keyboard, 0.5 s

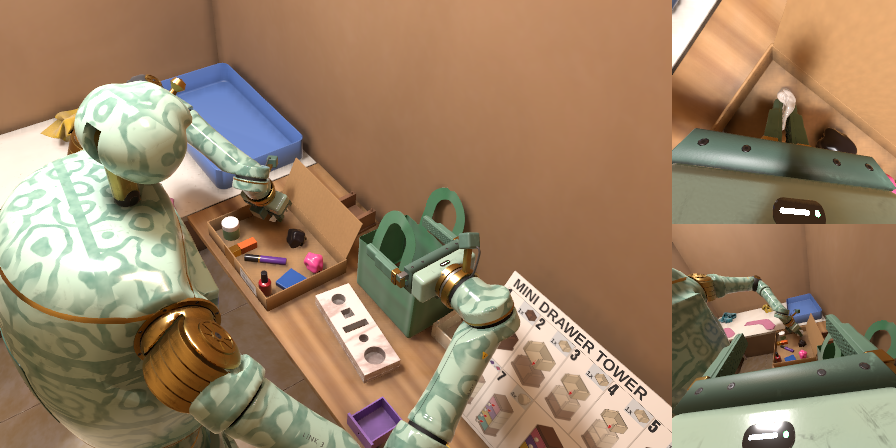R 126 798 788, -57 7 82, 82 0 57, 110. L -125 1156 1215, 22 91 36, 85 0 -52, 7. Base. Camera 1180, 1 70 72, 100 -2 0

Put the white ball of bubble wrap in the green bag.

L> d41 r64 s27 k3 e22 j5 x1
